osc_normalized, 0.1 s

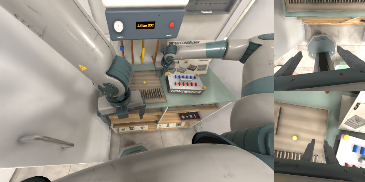R 632 -324 102, 30 -5 -95, -14 -99 0, 32. L 280 -2 232, 0 0 -100, 0 -100 0, 128. Camera 128 -19 631, 59 -13 -80, -22 -97 0

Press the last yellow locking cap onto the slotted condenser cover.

[0.021, 0.153, -0.048, 0.008, 0.032, 0.006, 0.50, 0.000, 0.000, 0.000, 0.000, 0.000, 0.000, -1.00]
